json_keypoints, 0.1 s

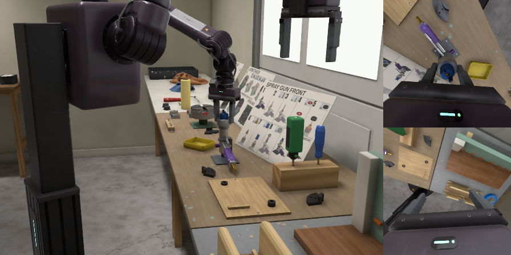R 304 -531 441, 0 0 -100, 0 -100 0, 110. L 531 21 161, 0 0 -100, -34 94 0, 51. Base. Camera -362 -1087 505, 54 80 -26, 83 -56 -1
{"right": {"points": [304.4, -531.1, 561.4, 304.2, -465.8, 441.6, 304.1, -595.8, 441.2]}, "left": {"points": [530.6, 20.2, 281.3, 518.8, 53.9, 161.3, 543.1, -12.7, 161.2]}, "base": [0.0, 0.0, 0.000]}

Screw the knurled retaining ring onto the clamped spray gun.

{"right": {"points": [304.3, -531.3, 561.2, 304.1, -465.9, 441.4, 304.1, -595.9, 441.0]}, "left": {"points": [529.2, 20.9, 280.6, 532.5, 52.5, 160.7, 526.6, -10.2, 160.5]}, "base": [0.0, 0.2, 0.000]}
